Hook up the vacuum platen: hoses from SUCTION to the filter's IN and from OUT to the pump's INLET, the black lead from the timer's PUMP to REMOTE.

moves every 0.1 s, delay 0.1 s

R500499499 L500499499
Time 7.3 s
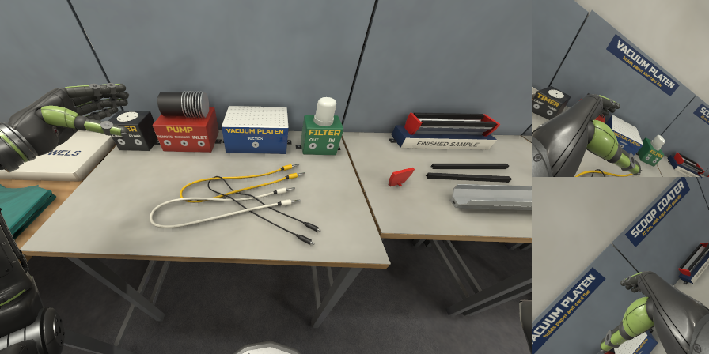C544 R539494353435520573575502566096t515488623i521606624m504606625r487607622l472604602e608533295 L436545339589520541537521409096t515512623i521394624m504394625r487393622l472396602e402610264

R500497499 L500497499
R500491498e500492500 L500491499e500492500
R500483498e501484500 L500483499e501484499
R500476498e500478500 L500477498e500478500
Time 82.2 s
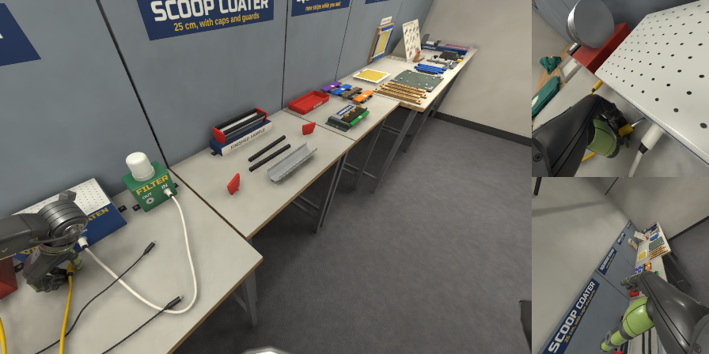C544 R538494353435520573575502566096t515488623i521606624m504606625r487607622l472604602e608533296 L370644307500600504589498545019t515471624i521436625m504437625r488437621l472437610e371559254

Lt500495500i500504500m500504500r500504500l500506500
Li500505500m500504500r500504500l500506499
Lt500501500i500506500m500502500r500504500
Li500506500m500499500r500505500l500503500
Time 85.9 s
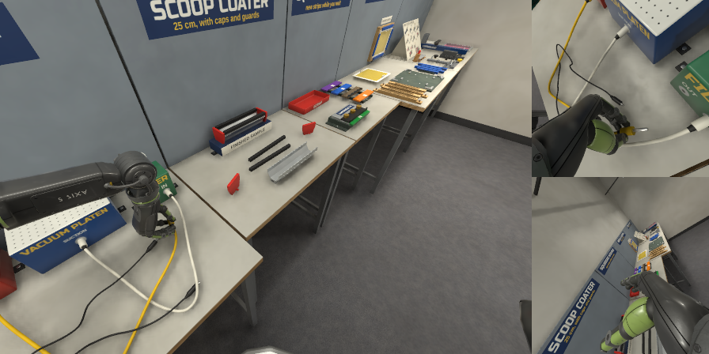C544 R539494353435520573575502566096t515488623i521606624m504606625r487607622l472604602e608533295 L430632337532586538559450563007t511465624i526446626m505441627r488453620l472450609e386558278

hold
hold
L500499498
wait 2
L499499499
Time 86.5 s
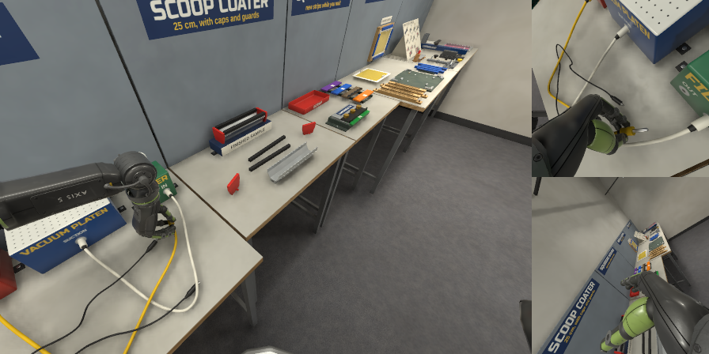C544 R539494353435520573575502566096t515488623i521606624m504606625r487607622l472604602e608533295 L430632337532586538559450563007t511465624i526446626m505441627r488453620l472450609e386558278

hold
L500499499
hold
Lt510457476i493525487m500517491r501502499l500501500
Lt511452471i493528485m500519491r501503499
L498499500t511451470i493529484m500519490
L495500501i495530484
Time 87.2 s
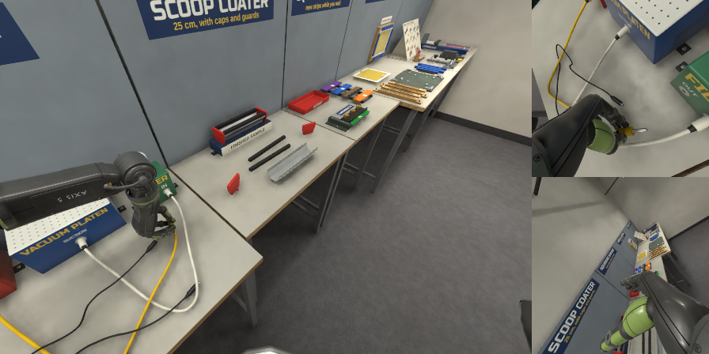C544 R539494353435520573575502566096t515488623i521606624m504606625r487607622l472604602e608533295 L430632337532586538559450563006t509464624i523446627m504441627r488455619l472451609e386558278

L492501502t513454473
L492502503t508476483i498517490m504512494
L492502503t509476483
L493502502t508475482i498518489r500501500
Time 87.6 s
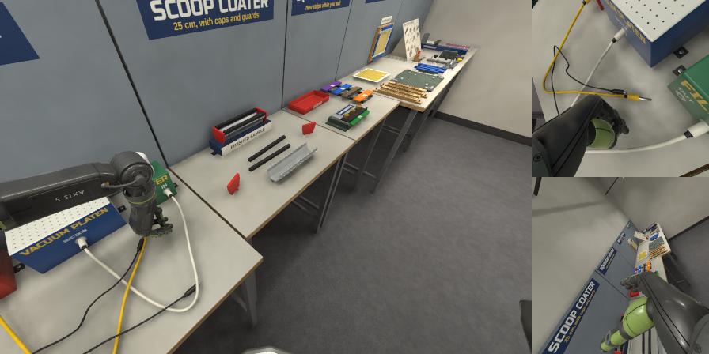C544 R539494353435520573575502566096t515488623i521606624m504606625r487607622l472604602e608533295 L427633338533586538559450563000t513444617i521457622m503448624r489456619l472451609e385559277

L496500500t507475482m501513493r500499500l500496500
hold
hold
L499497499499503503500t506476482i498515491r500499500
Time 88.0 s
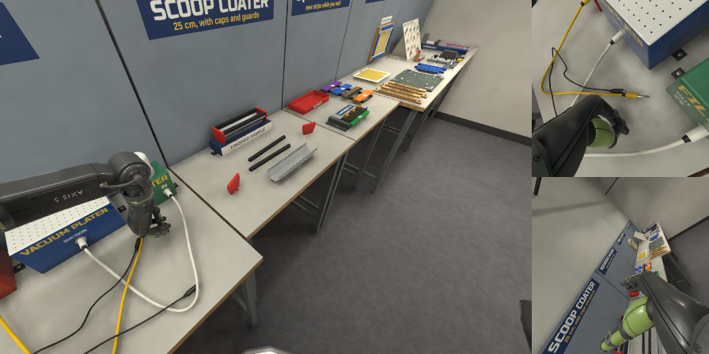C544 R539494353435520573575502566096t515488623i521606624m504606625r487607622l472604602e608533295 L425634339533586538559450563000t515444617i521458621m506448625r489456619l472448609e385559277

L497495499499507506500t503490495i500504496m498505497r499492502l499495500
L493494499498510509500t500515505i501486501m497492500r499487502l500492500
L490493498497512511500t498530509i501475502m499488501r499484502l500488500
L487494497497514512500t498531510i500478503m499488502l500489500
